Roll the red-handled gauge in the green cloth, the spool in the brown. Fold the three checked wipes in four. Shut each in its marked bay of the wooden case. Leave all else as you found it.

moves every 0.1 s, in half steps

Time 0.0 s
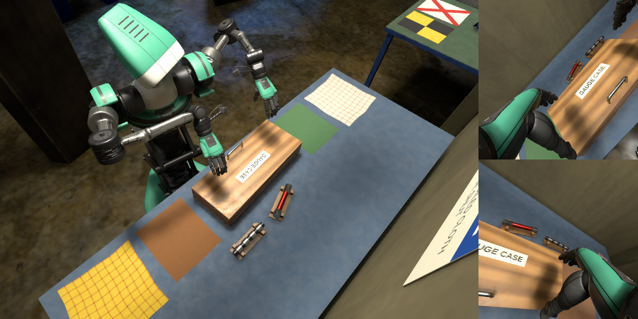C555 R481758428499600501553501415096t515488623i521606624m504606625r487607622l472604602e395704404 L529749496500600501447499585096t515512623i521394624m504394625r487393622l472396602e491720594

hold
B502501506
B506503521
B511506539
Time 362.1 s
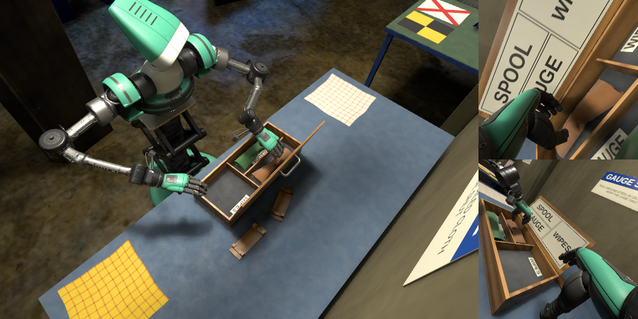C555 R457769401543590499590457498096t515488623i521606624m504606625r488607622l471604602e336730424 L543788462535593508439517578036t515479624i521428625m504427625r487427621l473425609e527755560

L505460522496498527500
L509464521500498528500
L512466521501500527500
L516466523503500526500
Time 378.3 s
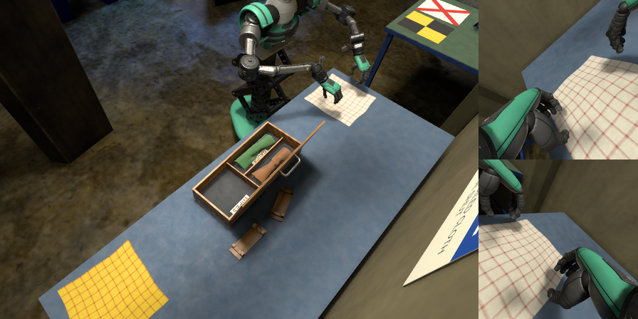C555 R627791556513599505592490461038t515521624i521573625m504575625r488575622l472577609e515738549 L669793596494600496448500585040t515481624i521426625m504426625r487425621l473423609e667758703

R547548529504514512500 L472548481
R540554527503510507500 L478548482
R528554521 L483546485
R518550516 L487540487
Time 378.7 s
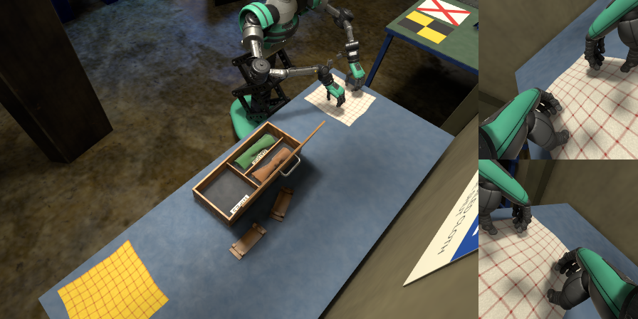C555 R635803562506600507589498454040t515519624i521574625m504575625r488575622l472577609e528744550 L664803592494600494449502586040t515481624i521426625m504426625r487425621l473423609e664763701

R510536510500500500500 L492530493
R505524506 L495518497
R503510503
hold
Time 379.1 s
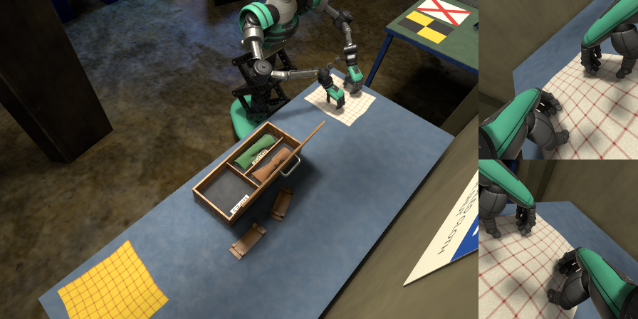C555 R636807563506600507589498454040t515519624i521574625m504575625r488575622l472577609e530747551 L664807591494600494449502586040t515481624i521426625m504426625r487425621l473423609e663765700

L500500500
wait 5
R502500499
hold
hold
hold
R498502501 L498502501
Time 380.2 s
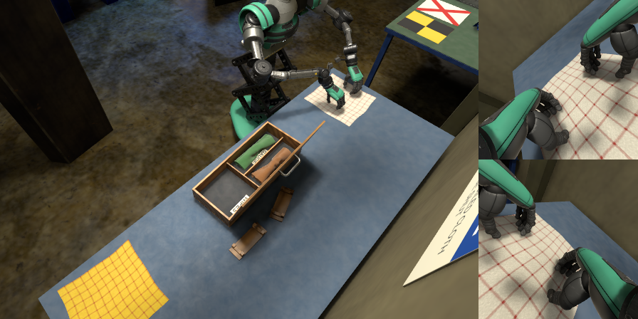C555 R637807563506600507589498454040t515519624i521574625m504575625r488575622l472577609e530747551 L664807591494600494449502586040t515481624i521426625m504426625r487425621l473423609e663765700

R498506501 L498508501
R500510500 L500512500
R500512500 L499512498
R500510500 L499510498
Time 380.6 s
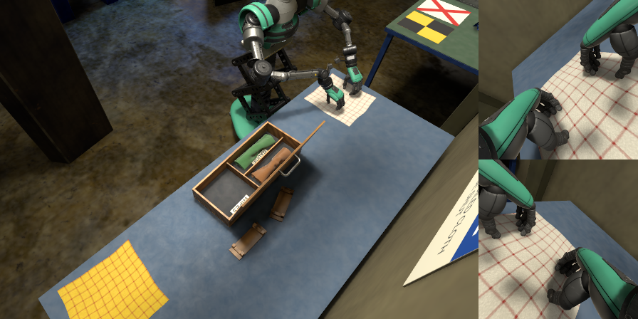C555 R637809563506600507589498454040t515519624i521574625m504575625r488575622l472577609e530748551 L663808591494600493449502586041t514481624i521426625m504426625r487425621l473423609e663766700

R500508500 L500512500
R500510500 L501510502t502499501
hold
R500508500 L500508500
Rt500500501
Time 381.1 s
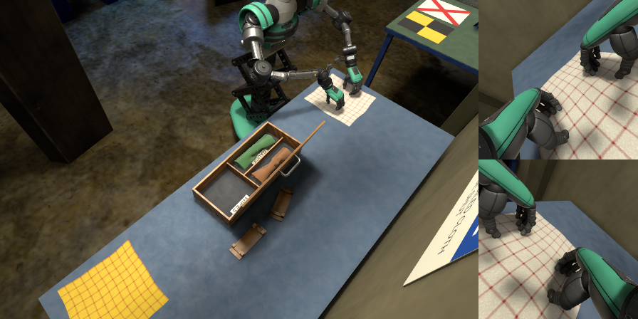C555 R637809563506600507589498454040t515519624i521574625m504575625r488575622l472577609e530748552 L663808591494600494449502586040t514480624i521426625m504425625r487425621l473423609e663766700

L500508500
R500506500 Lt502500500
Rt500499501m500499500 Lt503500500
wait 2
Rt501499500
Rm500501500
Rt501507500i500496501m500495500r500495500l500495500 Lt501495500i500505500m500504500r500505500l500505500
Rt501506500
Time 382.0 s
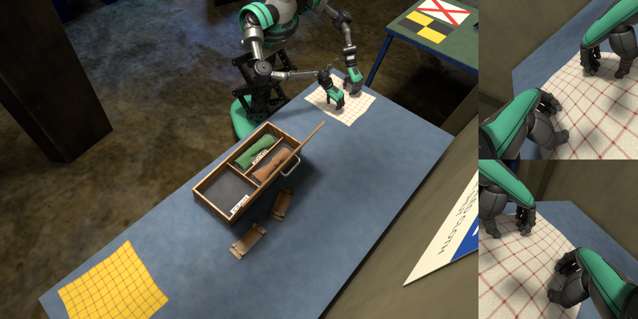C555 R637809563506600507589498454037t514520625i521572626m504572625r488573622l472575609e530748552 L663808591494600494449502586038t514480624i521428625m504427625r487427622l473425609e663766700

Ri500496500m500495500r500495500l500495500 L500506500i500505500m500504500r500505500l500505500
Ri500493500m500495500r500495500l500495500 Lt501495500i500505500m500504500r500505500l500505500
Rt501503499i500493499m500495500r500495500l500495500 Lt501495500i500505500m500504500r500505500l500505500
Rm500495500r500495500l500495500 Li500505500m500504500r500505500l500505500
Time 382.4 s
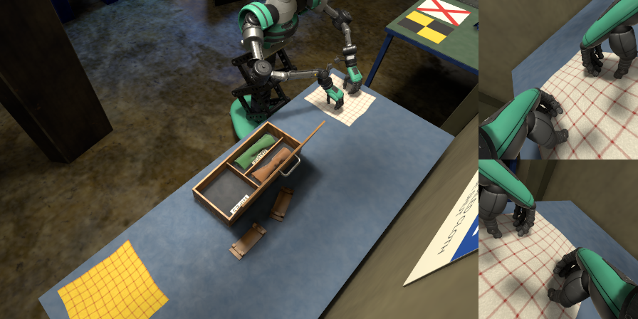C555 R636809563506600507589498454029t514521625i521565625m504566625r488566622l472569609e530748552 L663808592494600494449502586031t514479625i521434625m504432625r487434622l473432609e663766700

R502506499i500494500m500495500r500495500l500495500 Lt501499500i500505500m500504501r500505500l500505500
Rt501502500m500495500r500495500l500495500 L503508497i500505500m500504501r500505500l500504500
Ri500496500m500494500r500495500l500495500 Li500505500m500505500r500505500l500505500
R499508498i500494500m500494500r500494500l501495500 Li500505500m500506500r500505500l500504500
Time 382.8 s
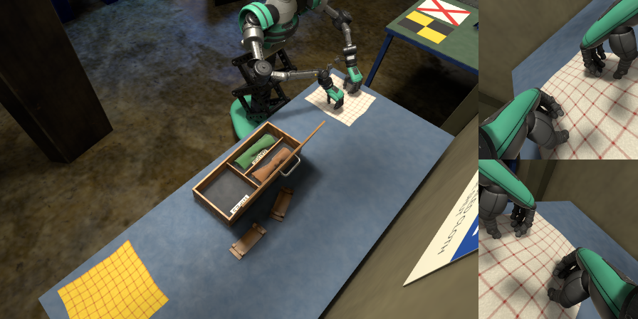C555 R637809563506600507589497454024t515522625i521560625m504563626r488560622l472563609e530748552 L663808591494600494449502586027t514481625i521440626m504437625r487440622l473437609e663766700

Ri500494500m500499500r500494500l501495500 Li500505500m500506500r500505500l500504500
R497508500m500500499r500494500l500495500 L500506500i500506500m500505500r500505500l500504500
Ri500494500r500494500l500495500 Li500506500m500506500r500505500l499504500
Ri500494499r500494500l500495500 Li500506500m500501500r500505500l499504500
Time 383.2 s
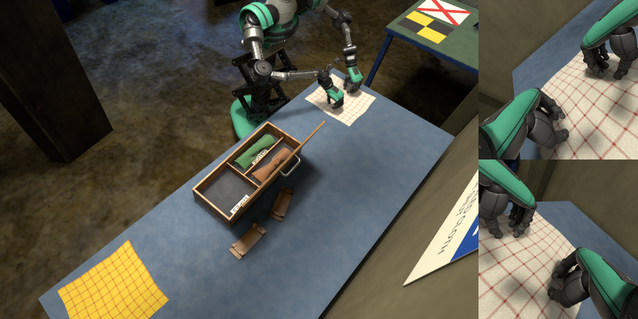C555 R637809563506600507589498454020t515523625i521553626m504563625r488553622l472556609e530748552 L663808591494600493449503586020t515479625i521447626m504441626r487446622l472442609e663766700

Ri500493499r500494500l500495500 L500508503i500506499m500500499r500505500l500505500
Rt500511498i500495498m500497499r500499499l500497500 L500510503t500496500i500504499m500503499r500505500l500506500
Rt502526493i499489496m500493498 L500508503501500502500t502481496i499508497m500507498l500506500
Rt504539485i498483492m500489496 Lt503467489i498514493m501512496
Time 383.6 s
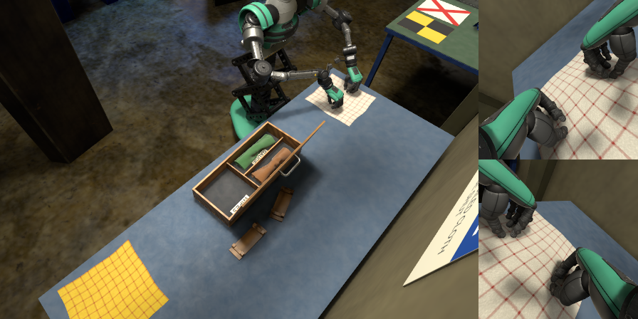C555 R637809563506600507589498454002t515536622i520545624m504561625r488550621l472553609e530748552 L663808591494600493449503586006t515468623i521454624m504442625r487451622l472449609e663766700

Rt504537483i498482490m501488495r500499500l500499500 Lt505459482i498519490m501515494r500502500l500503500
Ri498480489m501489496r500497501l500497500 L500508503t504469485i498517491m501513495
R498498501t501492504i499500500m500504503r500499501 L498498501500500500500t501508504i499498501m499497502
Rt503494505i500501500m499501503r500497500l500497500 Lt502505505i499500500m499500503
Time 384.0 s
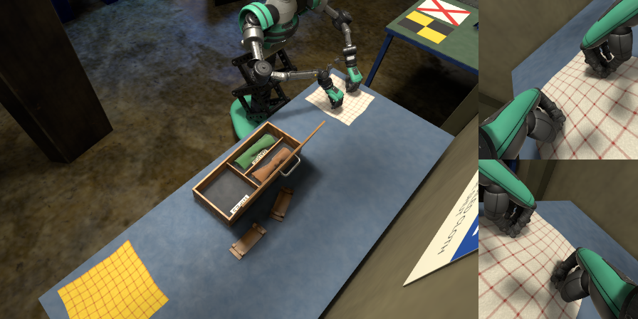C555 R637810563506600507589498454000t512542621i521547625m505555624r488549622l472550609e530748552 L663809591494600493449503586000t513460622i521452625m504449624r487452622l472451609e663766700

Rt503496504 Lt502503504i500501500m499501502
Rt503502502m500498501 Lt502497502m500503501
Rt503503501i500499500m500497501 Lt501494500m500504500
Ri500500501m500499501r500502500l500501500 Li500501500m500501500r500498500l500499500
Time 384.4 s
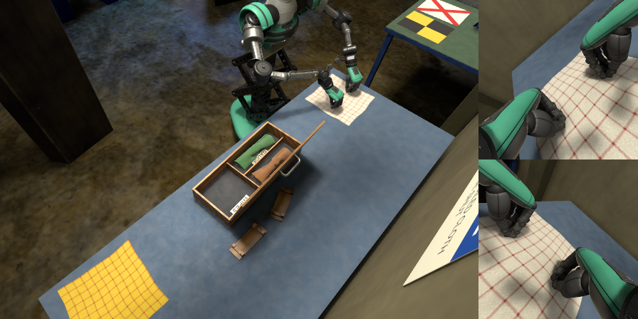C555 R637809563506600507589498454000t513540624i521549625m504553625r488547621l472549609e530748552 L663808591494600493449503586000t514461625i521452625m504451626r487453622l472451609e663766700

R500500500t503493500i500508500m500507500r500513500l500513500 L501502502t501503499i500491500m500491499r500489501l499491500
R499496498501500502500t502487500i500514501m500515500r499518501l500521501 L501498502503500503500t502509499i500486501m500483499r500485500l499483501
R499490498503500503500t502481500i501520501m500518499r500520500l500523500 L501492502t501516499i500482500m501475499r500482500l501484500
R497486497t501479500i499518500m500520500r500518500l500516500 L500488500503500503500t501520500i500480500m501483500r500482500l501482500
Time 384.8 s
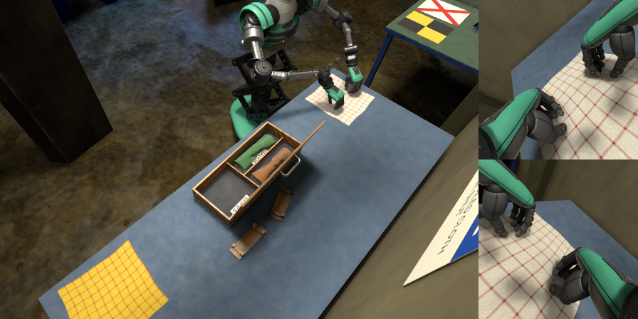C555 R637808563505600508589499454025t515526625i522565626m504568625r487566622l472570610e530747551 L663807591492600494449501586022t515471624i521436626m504431624r487436622l472435610e663766700

R497490500501500502500t500481500i499521499m500517500r500518500l501514499 L501492502t500519500i500481500m500484501r500482500l500486500
Rt500482499i499521499m500517500r500520500l500518499 Lt500518500i500481500m500486501r500481500l499480500
Rt500487500i500517500m500512500l501515499 Lt500516500i500483500m499485501r500486500l500484499
Rt500492500r500510500 Li500489500m500490500r500488499l501489499
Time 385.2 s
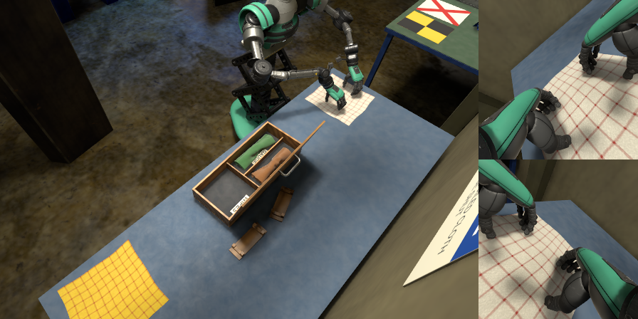C555 R636807563504600508589500454066t515506624i521588626m504588625r487587622l472590609e530747551 L664807591492600495449500586064t515492624i521413626m504414626r487415622l472413609e663765700

Rr500504500l501503499
hold
Lr500499500l500498499
hold
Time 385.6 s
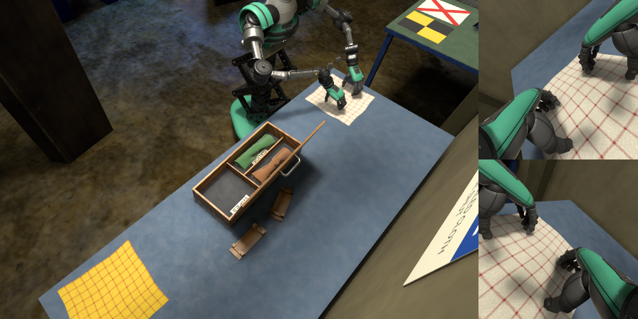C555 R636807563504600508589500454070t515504625i521589626m504589625r487590622l473592608e530747551 L664807591492600495449500586070t515496624i521411626m504411625r487410621l473411609e663765700

hold
hold
Ll499497499
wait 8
R500500500 L500502500
R500508500 L499508498503500500500
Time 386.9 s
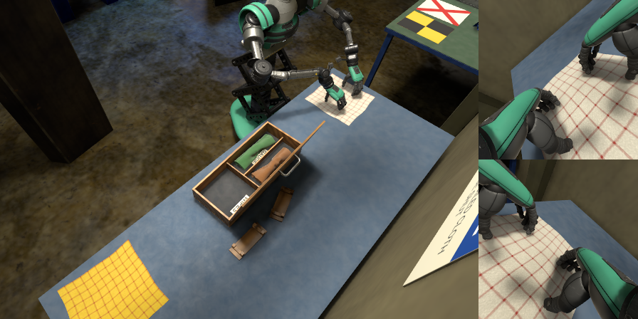C555 R636807563505600508589500454070t515504625i521589626m504589625r487590622l473592608e530747551 L664807591492600495449500586070t515496624i521411626m504411625r487410621l473411609e663765700

R500516500501500502500 L497516500
R500520500 L497520500501500502500
R501518502501500502500 L498522501
R501518502m500501501 L498520501503500503500m500499501
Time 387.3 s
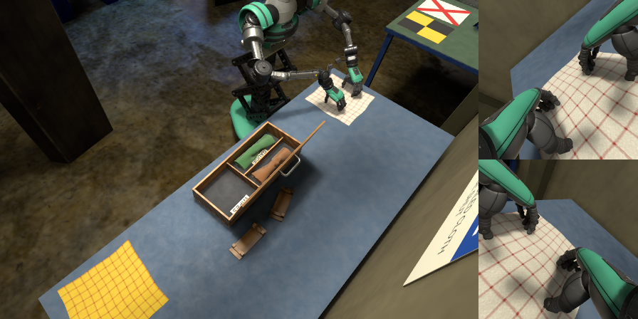C555 R637809563505600508589500454070t515504624i521589626m504589624r487590622l473592608e531748552 L664809591492600494449501586070t515496624i521411626m504411624r487410621l473411609e663766699

R500516500503500503500 L498516501
R500514500
L498514501m500499502
R498512501m501502502
Rt500501500
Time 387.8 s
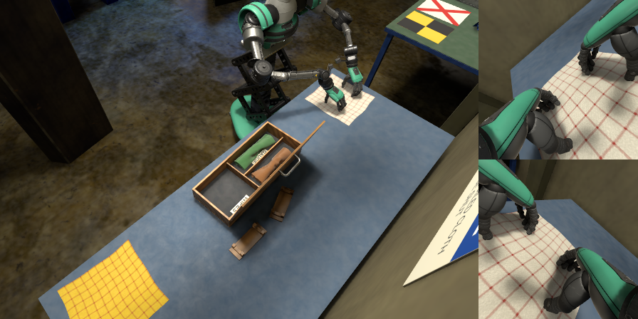C555 R637809563505600508589500454070t515504624i521589626m504588624r487590622l473592608e531748552 L663808591492600494449501586070t515496624i521411626m504411624r487410621l473411609e663766699

Rt500501500m501503502 Lm500499502
Rt500501500
Lm500498502
L500514500
Rm500504502 Lm501498502
R500512500
L500514503
R500512500501500502500 L498514501503500503500
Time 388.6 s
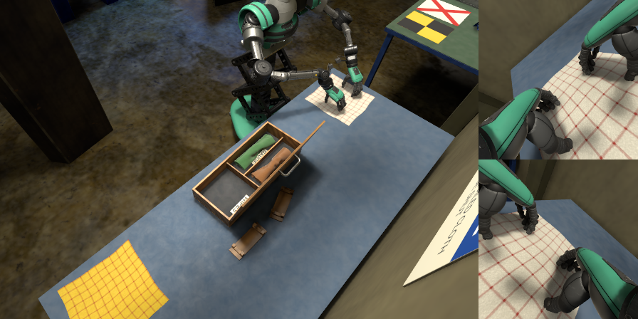C555 R637809563505600508589499454069t515504624i521589626m504588625r487590622l473592608e531748552 L664808591492600494449501586070t515496624i521411626m504411625r487410621l473411609e663766699

R498512501502500499500 L498514501501500502500m500497502
Rm501505502
Rm501505501
R500512500503500503500t500499500
L500512500
Lm500497501
hold
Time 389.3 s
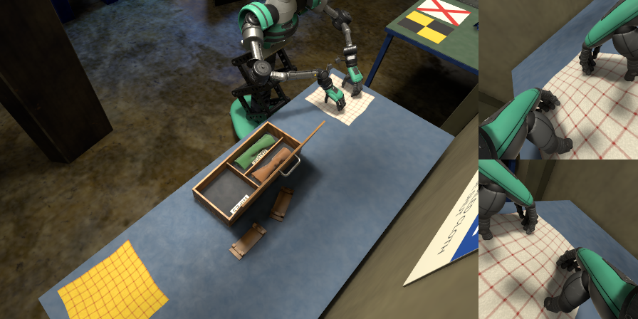C555 R636809563506599508589498454069t515505624i521589626m504589625r487590622l473592608e530748552 L663808591493600493449502586070t515496624i521411626m504411626r487410621l473410609e663766700

L500514500
Rt500498500m501505500
hold
Lm500496500
Rt500502500i500498500m500499500r500497500l500497501 L500512500503500503500t500496500i500502500m500502500r500504500l500502500
Rt500508500i500492500m500492500r500492500l500491501 L500512500501500502500t500490500i500508500m500509500r500509500l500508500
Rt500511500i500489500m500488500r500489500l500489501 Lt500487500i500511500m500512500r500512500l499510500
R500512500t500512500i500489500m500488500r500488500l500489500 L501512502501500502500t500499500i500511500m500512500r500511500l499507499
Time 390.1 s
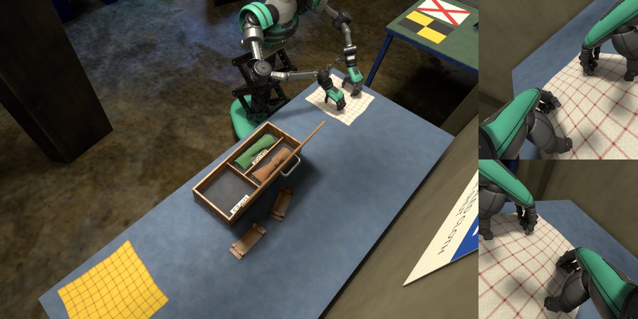C555 R637809563506599508589499454063t515507624i521582626m504588625r487583622l473583610e530748552 L663808591493599493449502586063t515494624i521417626m504413626r487418621l473419610e663766700

Rt500511500i500496500m500501500r500495500l500497499 Lt501491500i500503499m500503499r500502500l499500499
Rt500499500i500499500m500499500r500497500l500498500 L500514503t502474497i499510499m500507499r500501500l500499500
Rt501516498i500492498m500494499r500499500l500499500 Lt503458491i499516497m500511498l500501500
Rt502531494i500483497m500489499 L500512500t504455488i499519496m500513498r500502500
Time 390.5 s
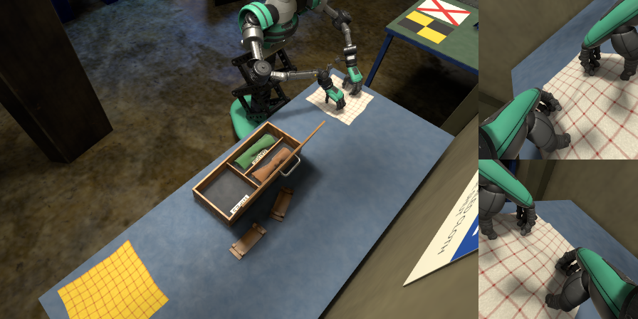C555 R636809563506599508589499454055t515511624i521576625m504586625r487577622l473578609e530748552 L663808591492599493449502586038t516477623i520429625m504419625r487422622l473420609e663766700

Rt504542488i500478495m500485498r500498500 Lt503465487i500517495m500516497r500507500l500507500
Rt503536488i499481495m500482498r500495500l500495500 Lt498523506i501489502m500506501r500503500l500502500
R500500500500500500500t502517494i499487497m500482498r500491500l500491500 L500500500500500500500t497534510i501484504
Rt500505500i499490498m500485499r500489500l500489500 Lt497537509i501483503m500500502
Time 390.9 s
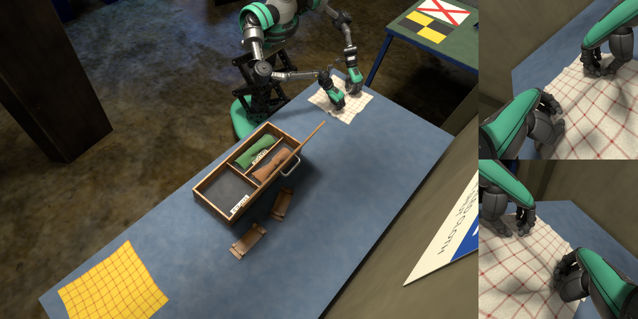C555 R637810563506599508589498454001t517549615i520558622m504571623r487573622l473573609e530748552 L664809591493599492449503586026t516469622i521430625m504427624r487425622l473424609e663766700

Rt500506499i500488497m500490499r500489499l500490500 Lt499514502i500495501m500500502
Rt501509497i500486496m500492499r500491499l500492500
Rt501511495i500486495m500494499r500493500l500493500 Li500502500m500499501
Rt501511495i500486495m500495499r500494500l500494500
